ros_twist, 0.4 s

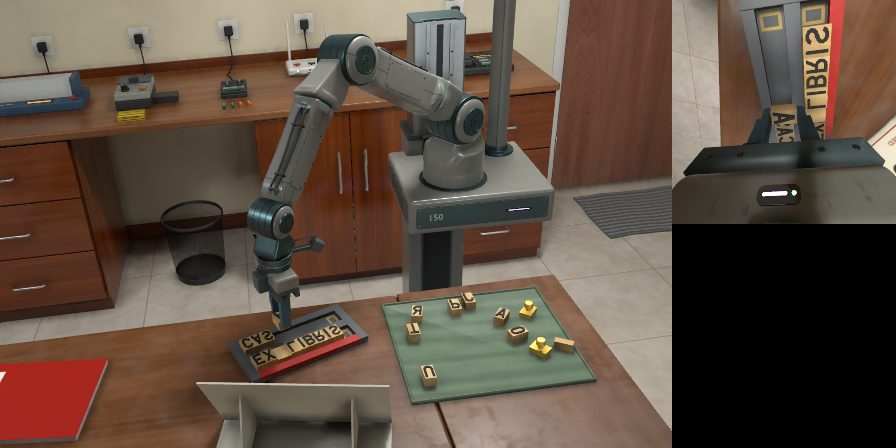R 439 -446 70, 0 0 -100, 93 36 0, 35. Base. Camera 1617 -417 928, -87 7 -49, 11 99 -5

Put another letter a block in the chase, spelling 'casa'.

twist: {linear: {x: -0.006, y: -0.016, z: -0.011}, angular: {x: 0.02, y: 0.01, z: 0.05}}
gripper: {position: 0.027}
cmd_vel: {linear: {x: 0.000, y: 0.000}, angular: {z: 0.000}}
